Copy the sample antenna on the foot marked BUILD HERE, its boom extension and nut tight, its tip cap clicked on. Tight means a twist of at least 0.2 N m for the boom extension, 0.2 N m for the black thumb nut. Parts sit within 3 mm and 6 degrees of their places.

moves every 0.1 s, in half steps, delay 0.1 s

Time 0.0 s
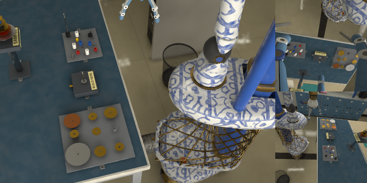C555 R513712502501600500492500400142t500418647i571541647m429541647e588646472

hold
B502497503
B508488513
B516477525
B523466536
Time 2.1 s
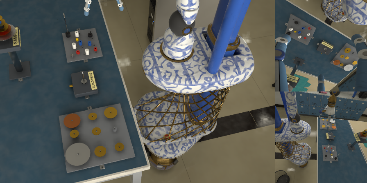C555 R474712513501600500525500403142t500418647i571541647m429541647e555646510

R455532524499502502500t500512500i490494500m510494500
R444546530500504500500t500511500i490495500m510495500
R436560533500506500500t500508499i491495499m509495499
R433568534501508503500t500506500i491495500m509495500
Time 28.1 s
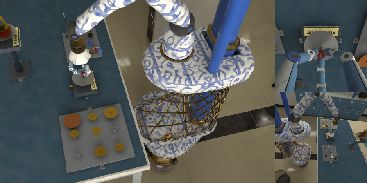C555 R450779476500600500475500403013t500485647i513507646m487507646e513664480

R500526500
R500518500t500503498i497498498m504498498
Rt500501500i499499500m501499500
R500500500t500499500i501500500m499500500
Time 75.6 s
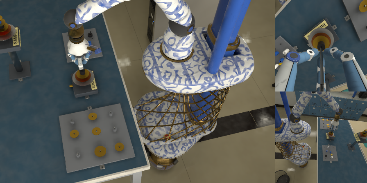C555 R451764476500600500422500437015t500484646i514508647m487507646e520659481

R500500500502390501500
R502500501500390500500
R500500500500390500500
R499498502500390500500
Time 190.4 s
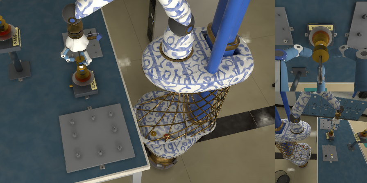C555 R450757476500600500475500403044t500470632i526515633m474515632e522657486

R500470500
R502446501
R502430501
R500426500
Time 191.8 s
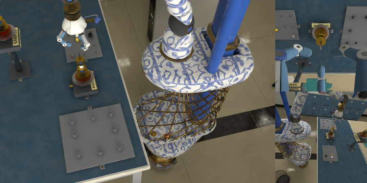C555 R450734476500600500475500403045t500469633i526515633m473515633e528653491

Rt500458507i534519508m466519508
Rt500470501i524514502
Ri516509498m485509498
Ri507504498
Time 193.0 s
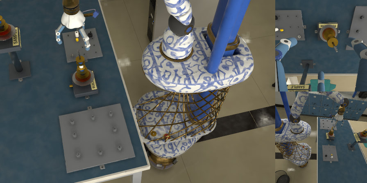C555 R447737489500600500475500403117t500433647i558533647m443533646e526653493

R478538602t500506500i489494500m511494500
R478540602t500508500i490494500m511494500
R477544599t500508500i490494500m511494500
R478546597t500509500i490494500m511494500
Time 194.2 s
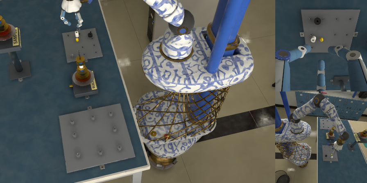C555 R434773550501600499475499403040t500466647i522513647m479512647e496673512

R495566522t500502499i494497498m506496498
R499544508t500502500i498499500m501499500
R499522502t500502500i499499500m501499500
Rt500507498i496498498m504498498
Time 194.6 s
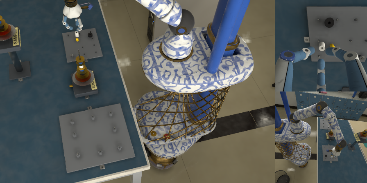C555 R433787556500600500475500403027t500474646i517510646m483510646e490681517

Rt500503500i501501500m499501500
Ri502501501
hold
hold
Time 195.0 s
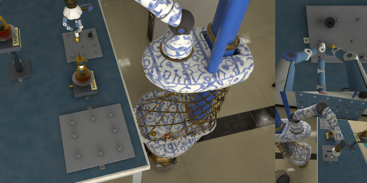C555 R433788556500600500475500403023t500479646i517510646m484509645e489681517

R503504499500496500500
R503512497500490500500
R503518497500488500500
R503522497500490500500
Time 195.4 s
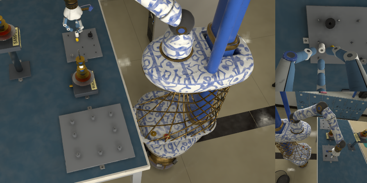C555 R433789556500600500477500403027t500479647i518511647m482511646e489681517

R503522497500494500500
R501518498
R500510500
hold
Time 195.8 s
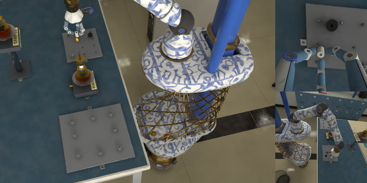C555 R434794555500600500483500401027t500479647i518511647m482511646e488683518

hold
Rt500503500i497498500m501499501
Rt500505500i495497500m503498501
Rt500505500m504498500
Rt500505500i495497500m505497500
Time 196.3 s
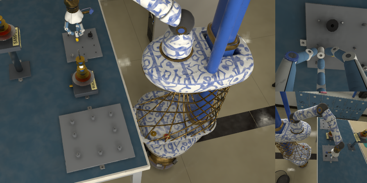C555 R434794555500600500483500401021t500482647i515509647m483510647e488683518

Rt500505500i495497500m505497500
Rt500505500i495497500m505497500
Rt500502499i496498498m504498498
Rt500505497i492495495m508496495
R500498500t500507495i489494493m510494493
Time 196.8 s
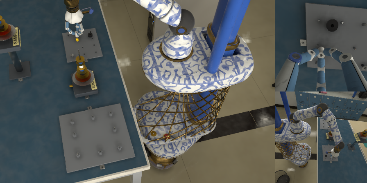C555 R434794555500600500483500401014t500486648i513507648m486508648e488683518

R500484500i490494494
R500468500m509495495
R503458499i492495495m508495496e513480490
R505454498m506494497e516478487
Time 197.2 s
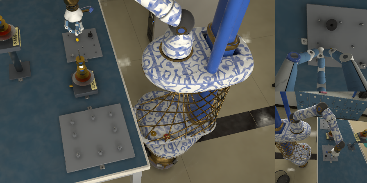C555 R434790555500600500483500401012t500485646i510507646m488508646e489681518

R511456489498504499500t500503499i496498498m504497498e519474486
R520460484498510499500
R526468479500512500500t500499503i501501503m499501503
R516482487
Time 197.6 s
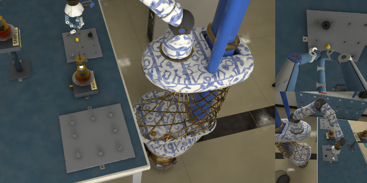C555 R436782554500600500480500402000t500491644i506503643m493503643e494675514

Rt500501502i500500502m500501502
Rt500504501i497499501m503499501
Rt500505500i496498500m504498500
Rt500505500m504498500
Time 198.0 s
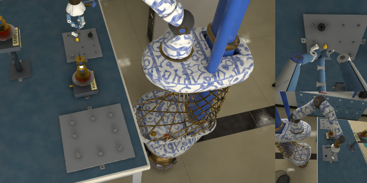C555 R438779552500600500476500403002t500490647i507504646m492505646e496673513

Rt500504498i496497498m504498498
R500500500500502500500i496497497m504498497
R500500500500508500500t500497498i502501498m498501498
R497502501500516500500t500488499i510506499m490506499
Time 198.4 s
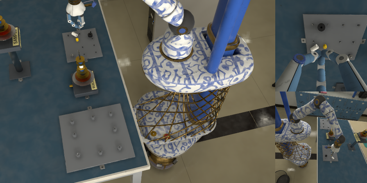C555 R438779552500600500475500403000t500492647i506504647m493504647e496673513

R497504503500524500500t500484500i514508500m487508500
R497506503500530500500
R497506503500532500500t500494500
R495506502500534500500
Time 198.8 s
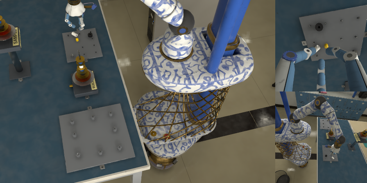C555 R438780552500600500460500408026t500478647i518511647m482511646e494674512

R495506502500536500500
R497506503500536500500
R497506501499536502500
R497506503499534502500
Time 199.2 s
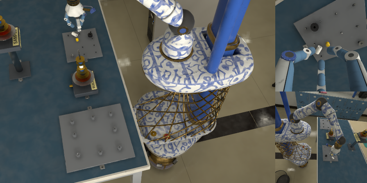C555 R437781553500600500434500425031t500476647i520512647m480512647e492676511

R495506502500536500500
R495506502500536500500
R495506502500534500500e488514486
R497506503500534500500
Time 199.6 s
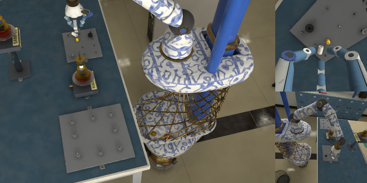C555 R436783553500600500416500445031t500476647i520512647m480512647e491678509

R497508501500536500500
R497506503500536500500
R497506503500534500500
R495506502500534500500
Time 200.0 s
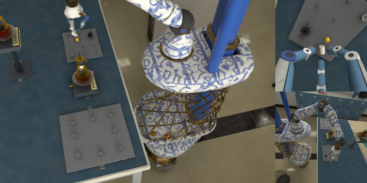C555 R435784554500600501405500470031t500476646i520512647m480512647e489681507

R495506502499536502500
R497506503499536502500
R497506501500534500500
R495506502500534500500
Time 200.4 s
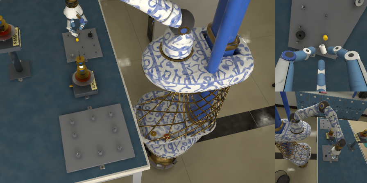C555 R434786554500600500400500496031t500476646i520512647m480512647e487683506

R495506502500536500500
R497506503500536500500e491516492
R497506503500534500500
R495506502499534502500
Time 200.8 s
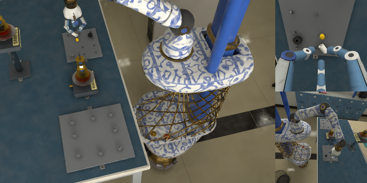C555 R433787555500600501403500523031t500476646i520512647m480512647e485686505

R495506502499536502500
R497506503500534500500
R497506501498532499500
R497506501500528500500
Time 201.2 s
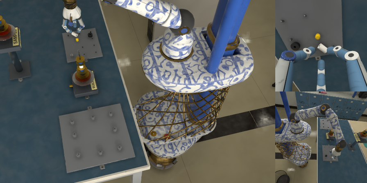C555 R432789555500600500412500547031t500476646i520512647m480512647e484689504

R497504501500520500500
R497502501500512500500
R499500502
hold
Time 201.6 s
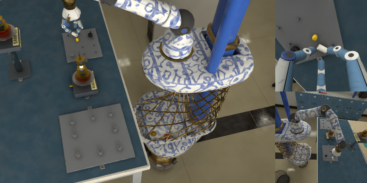C555 R431789556500600500419500559031t500476646i520512647m480512647e483691504

hold
R500512500
R499528502500502500500e490520498
R499534502
R499532502
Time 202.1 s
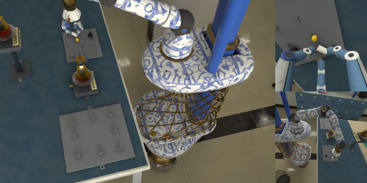C555 R431791556500600500419500559031t500476646i520512647m480512647e482693504

R500524500
R500516500
R500508500
hold
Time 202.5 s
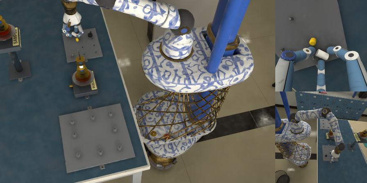C555 R431798556500600500420500560031t500476646i520512647m480512647e480696504

hold
Rt500503500i497498500m502498500
Rt500505500i495497500m504497500
Rt500505500m504497500
Rt500505500i495497500m505497500
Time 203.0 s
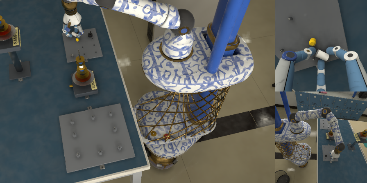C555 R431798556500600500420500560027t500479647i518511647m481511647e480696504

Rt500505500i495497500m505498500
Rt500505500i495497500m505497500
Rt500502499i496498498m503498498
Rt500505497i492496495m507496495
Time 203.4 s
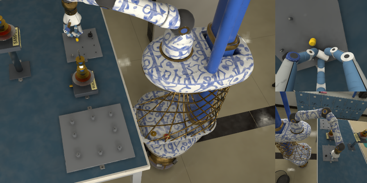C555 R431798556500600500420500560018t500484647i515509648m485509648e480696504

Rt500506496i491495494m509495494
Rm509496496
Rt500505498
Ri492496496
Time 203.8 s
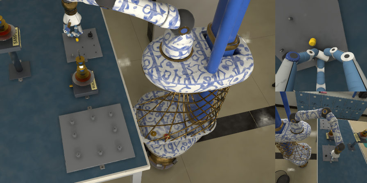C555 R431798556500600500420500560016t500485646i514508646m485508646e480696504

hold
R500496500
R500484500
R500470500
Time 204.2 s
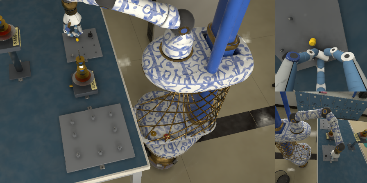C555 R431798556500600500420500560016t500484646i513508646m485508646e480696504

R501458498499502502500
R500452496500506500500
R499456491500516500500
R498466484500528500500t500502499i491498496m509498496
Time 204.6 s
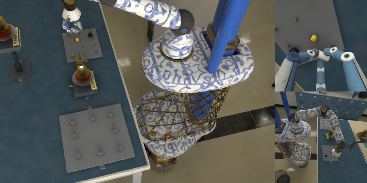C555 R431790555500600500421500561014t500487645i514507646m485507646e483691503

R497472481500534500500t500501499i492497496m508498496
R498476480498536499500
R498480480498536499500e502502475
R499482478500536500500
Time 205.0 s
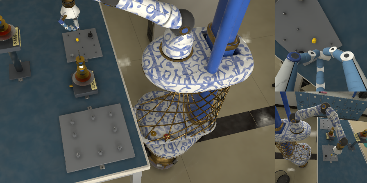C555 R431783552500600500438500578011t500489644i514505646m486505645e485689499

R497486477500536500500m507499497
R497488477500536500500
R497490477500536500500i492499497
R498490475500536500500
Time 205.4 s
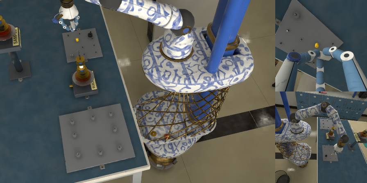C555 R430780547500600500462500592011t500489644i514505646m486505645e485689494

R498492475498536499500
R498492475498536499500
R498494475500536500500
R497496472500536500500
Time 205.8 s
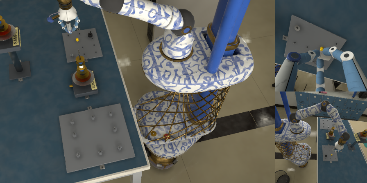C555 R429778541500600500488500599011t500489644i514505646m486505645e486689489

R495498470500536500500
R496502468500534500500e504512471
R496510468500528500500e501514472
R497516471497522501500i491499497e500512480
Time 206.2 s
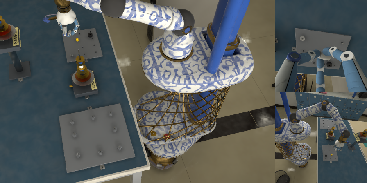C555 R429778535500600500516500599011t500489644i514505646m486505645e487690484

R498518484490512502500
R500516496481504505500
R501510503473500506500
R502506505468498508500
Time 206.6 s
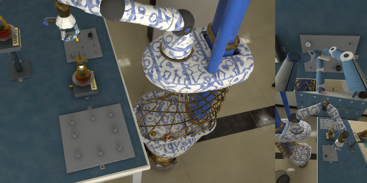C555 R428781531499600496526505597011t500489644i514505646m486505645e486691484

R502506505466498509500
R500506504466500509500
R500508504466500509500
R500508504463500510500
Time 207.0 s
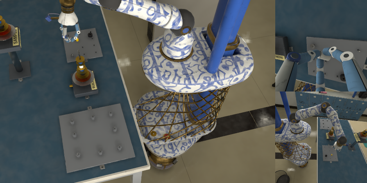C555 R428783531492595469524532592011t500489644i514505646m486505645e484689497

R502508505463500510500
R502508505466500509500
R501510503464500508500
R501510503463500510500e488534558
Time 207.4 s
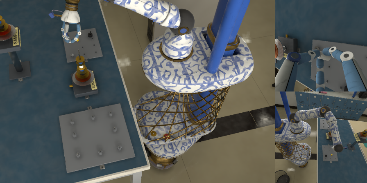C555 R428784531486584448521554582011t500489644i514505646m486505645e482692511

R502510505463500510500
R503510503464500508500
R501510503464500508500
R501512503466500509500
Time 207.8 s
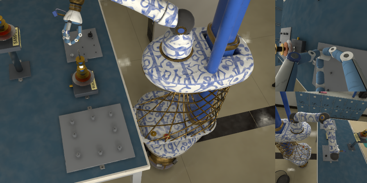C555 R428786530481563425516577561011t500489644i514505646m486505645e480700524

R501520503470500509500
R501526503475500507500
R502532501
R500532500
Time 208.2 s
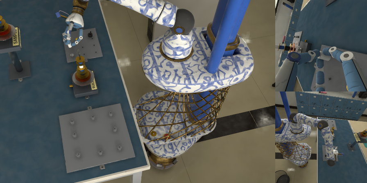C555 R428789531478544413511590542011t500489644i514505646m486505645e480710535

R501520498499502502500
hold
hold
R500500500
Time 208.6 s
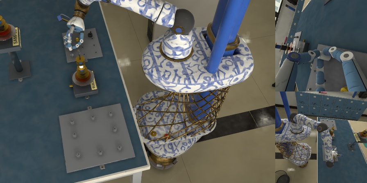C555 R428794530476542412510591540011t500489644i514505646m486505645e479714536

hold
R500502500
R500506500
R500508500
R500506500
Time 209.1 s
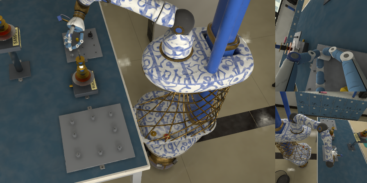C555 R428795530477542412511591541011t500489644i514505646m486505645e479715536

R500506500
R500506500
R500498500i492499497
hold
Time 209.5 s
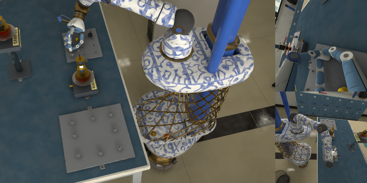C555 R428796531476542412510591541011t500488644i514504646m485504645e479716537

hold
hold
R500500500
hold
Ri494499498m506500498
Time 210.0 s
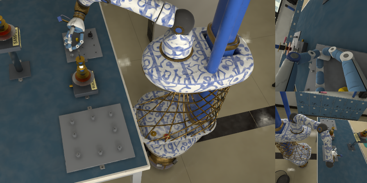C555 R428795531476542412510591541011t500488644i514504646m485505645e479715536

Ri498500499m502500499
Rt500499500i501500500m499500500
Rt500498500i501501500m499501500
Rt500497500i501501500m499501500
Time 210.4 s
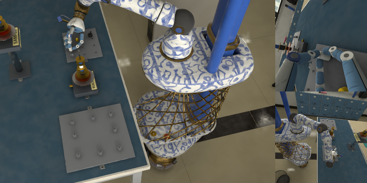C555 R428795531476542412511591541013t500488644i515504646m484505645e479715536

Rt500497500i502502500m498502500
Rt500494501i506504500m495504500
Rt500489502i508507500m492507501
Rt500490502i507507500m494506501
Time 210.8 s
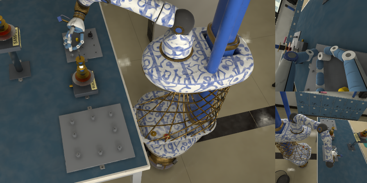C555 R428795531476542412511591541023t500482645i519507646m481508645e479715536

Rt500493502m496505501
Rt500496501
hold
hold
hold
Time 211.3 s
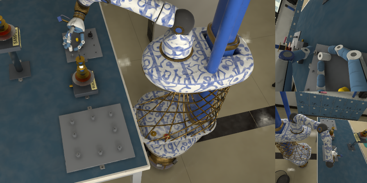C555 R428795531476542412511591541039t500472647i524513646m476514647e479715536

R501498503
R503488512
R506478522501500498500
R507472525503500499500
R505470519505500498500
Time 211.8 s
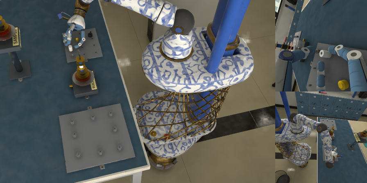C555 R429792534477543413511590541039t500472647i524513646m476514647e480714538

R502478510515500496500
R500486500527498492500
R498488495533498490500
R497486492534500491500
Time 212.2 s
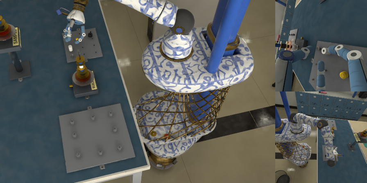C555 R429789536479556420515583554039t500472647i524513646m476514647e480707534

R496486490536500492500
R497488488536500492500
R497488488536500492500e503466427
R497488488535500489500
